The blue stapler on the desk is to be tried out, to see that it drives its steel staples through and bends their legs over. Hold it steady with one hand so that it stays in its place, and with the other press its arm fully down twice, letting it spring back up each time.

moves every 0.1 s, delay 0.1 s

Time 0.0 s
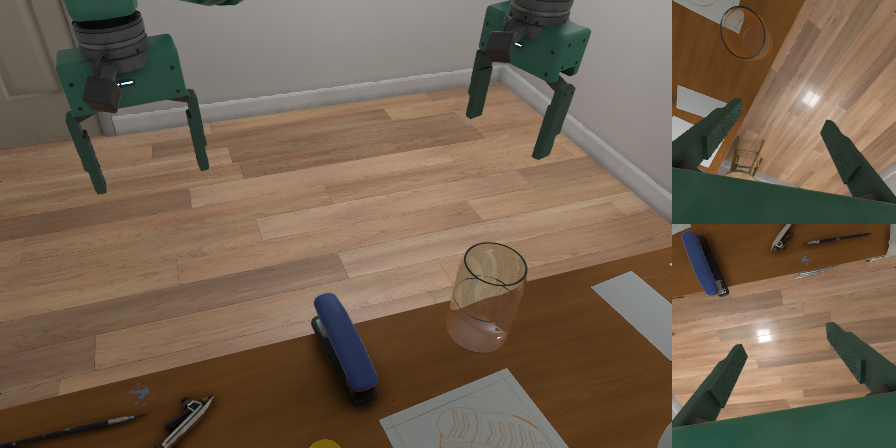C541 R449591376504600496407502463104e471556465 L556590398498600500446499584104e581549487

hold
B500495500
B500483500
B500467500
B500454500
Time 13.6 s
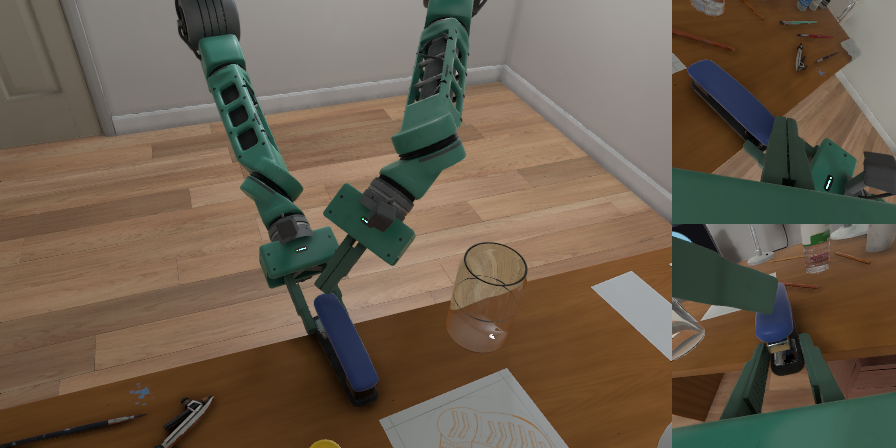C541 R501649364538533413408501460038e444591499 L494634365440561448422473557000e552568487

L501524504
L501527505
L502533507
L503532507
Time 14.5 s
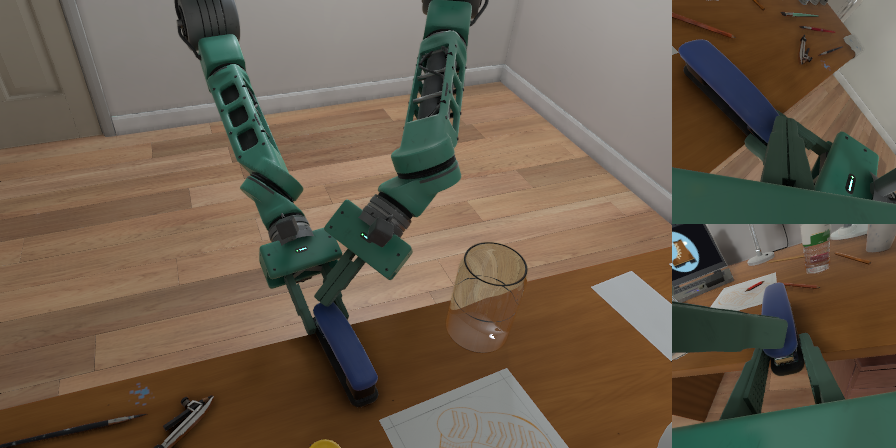C541 R501649364538533413408501461038e444591499 L494641367439559447423473558000e552571487

L502496500
L502485498
L502481499
L507475505
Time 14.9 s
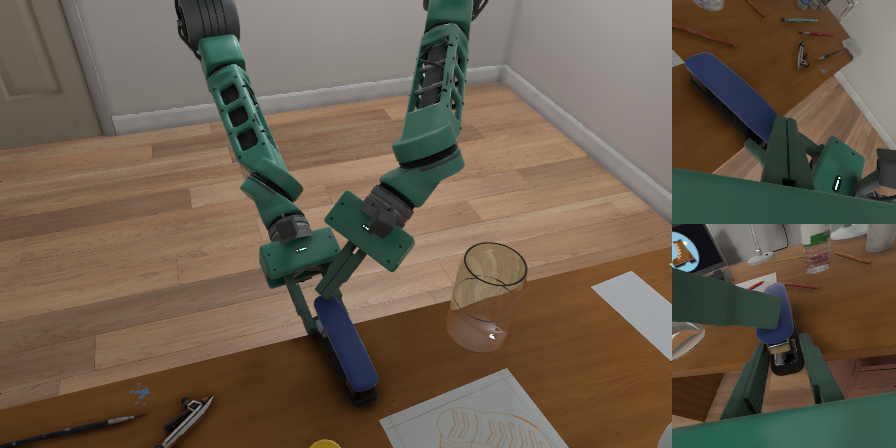C541 R501649363538533413408501461038e444591499 L495636366440561448423473557000e552569487

R501499500499500500519 L514468510
L523474520
L528478526
L528482525
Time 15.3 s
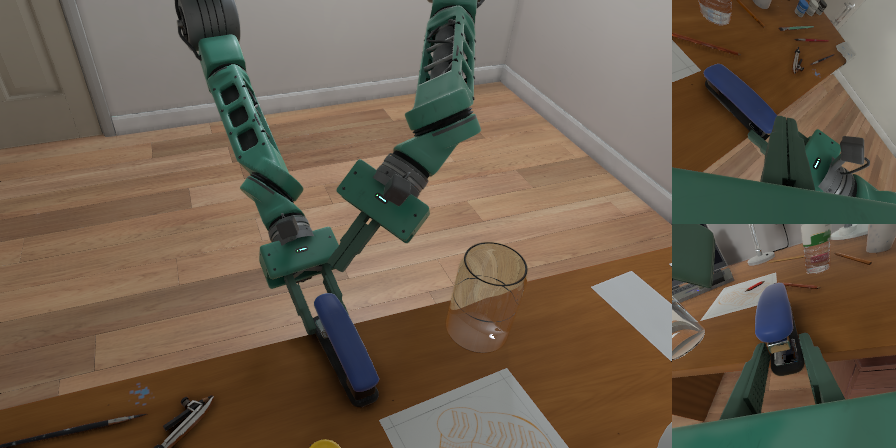C541 R501649363538533413408500460038e444591499 L500626370441561448422473557000e555568494

L522486520
L513491511
L504497504
hold
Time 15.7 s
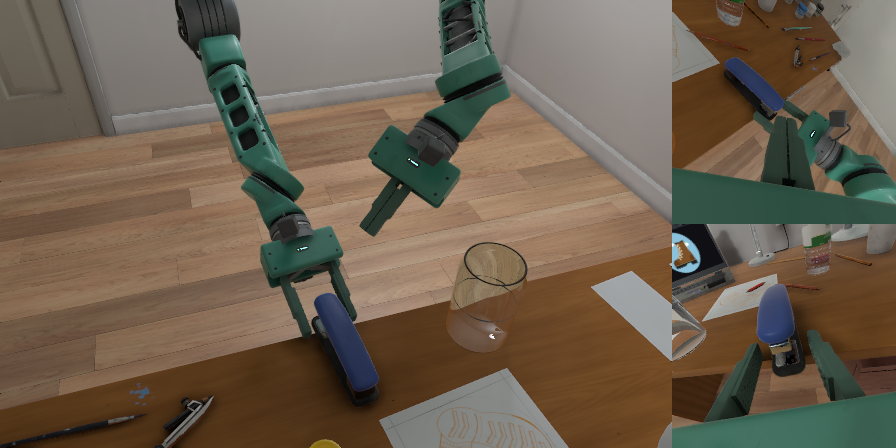C541 R501648364538532413408500460057e444591499 L509620379441561448422473557000e558567504

hold
hold
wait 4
R500501500
hold
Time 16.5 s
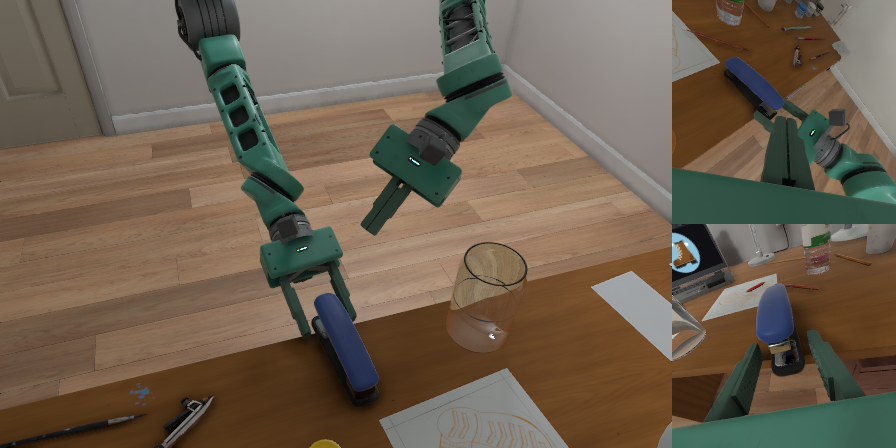C541 R501648364538532413408500460057e444591499 L509620379440561448422473557000e558567504

hold
hold
R495495511
R490489522
R485485534
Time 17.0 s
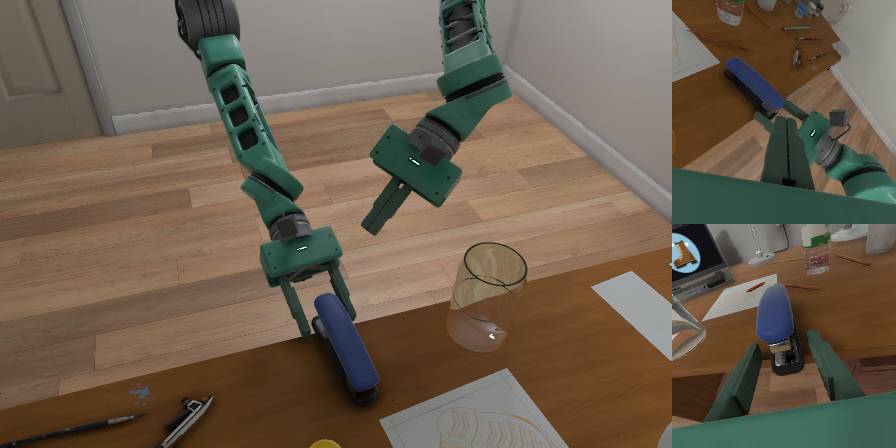C541 R500648365538532413408500460057e443591501 L510619378440561448422473557000e558567504

R484482537
R485482534
R489485527500500500500
R494492515
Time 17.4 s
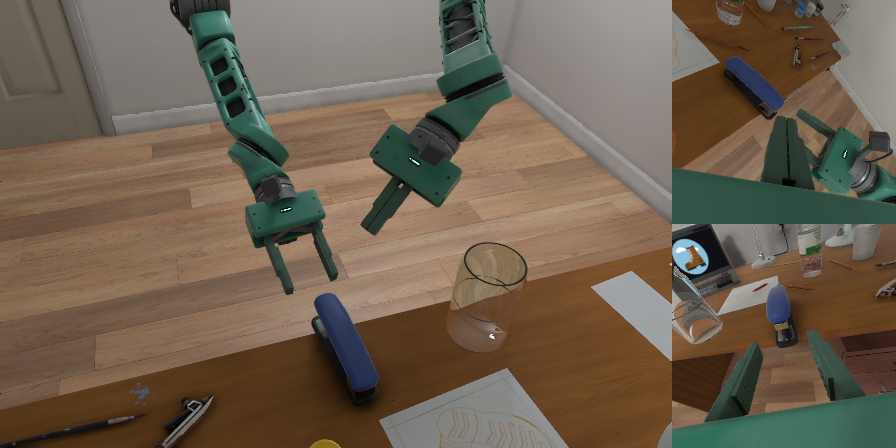C541 R494641379537532413408500460057e437585516 L509620379440561448423473557000e558567504

hold
hold
R501499499
hold
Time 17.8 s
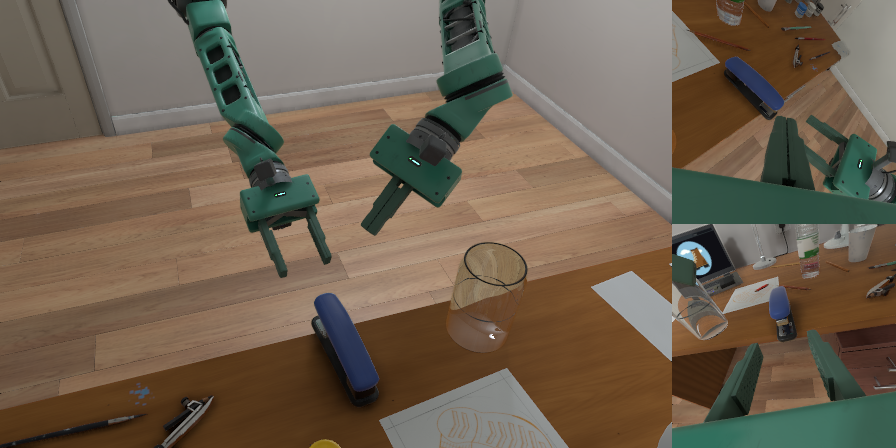C541 R492639383538532413408501461057e435583519 L509620379440561448422473557000e558567504

hold
hold
hold
hold
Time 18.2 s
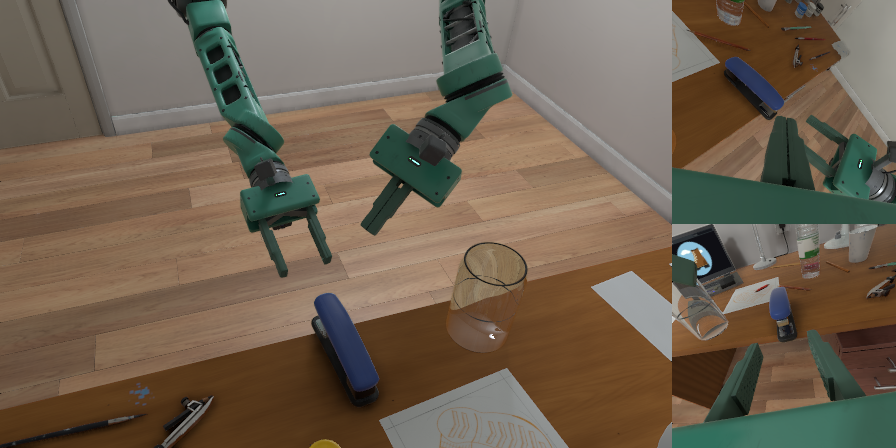C541 R492639383538532413408501460057e435583519 L509620379440561448422473557000e558567504

hold
hold
hold
hold
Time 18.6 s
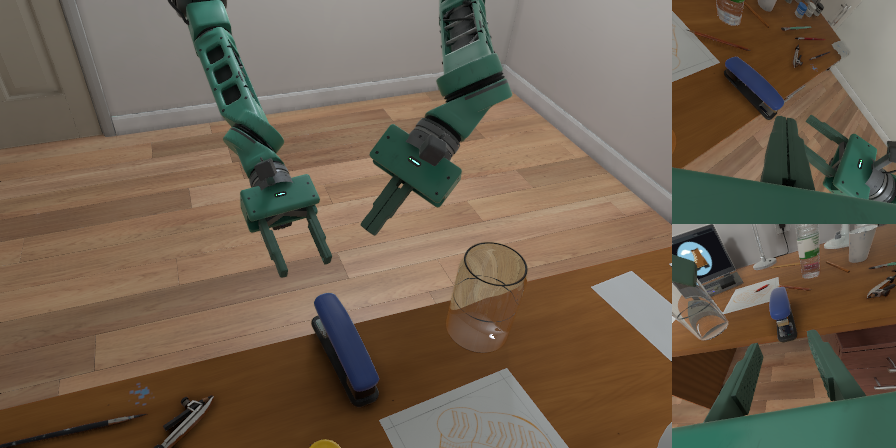C541 R492639383538532413408501460057e435583519 L509620379440561448422473557000e558567504

done
